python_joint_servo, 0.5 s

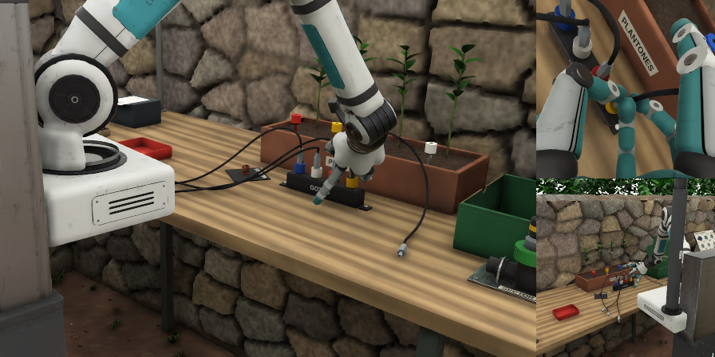R joints 24 36 112 85 50 -27, 650 -56 88, 57 58 -59, 50 -81 -31, 1, tips 0 -11 133, 78 -25 150, 7 7 135, 4 -3 120, -104 -34 136. Torso joints 691. Base. Camera -331 -832 476, 65 69 -33, 73 -68 4
arm.servo_j([0.423, 0.634, 1.948, 1.477, 0.869, -0.467])
arm.gripper.move(0.001)
arm.move_thumb(0.000, -0.011, 0.133)
arm.move_index(0.078, -0.025, 0.150)
arm.move_middle(0.007, 0.007, 0.135)
arm.move_ring(0.004, -0.003, 0.120)
arm.move_little(-0.104, -0.034, 0.136)
torso.move(0.691)
base.move(0.000, 0.000, 0.000)

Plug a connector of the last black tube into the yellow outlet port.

arm.servo_j([0.427, 0.629, 1.960, 1.476, 0.872, -0.474])
arm.gripper.move(0.013)
arm.move_thumb(0.000, -0.006, 0.119)
arm.move_index(0.088, -0.028, 0.146)
arm.move_middle(-0.011, -0.015, 0.114)
arm.move_ring(0.009, -0.013, 0.120)
arm.move_little(-0.091, -0.030, 0.144)
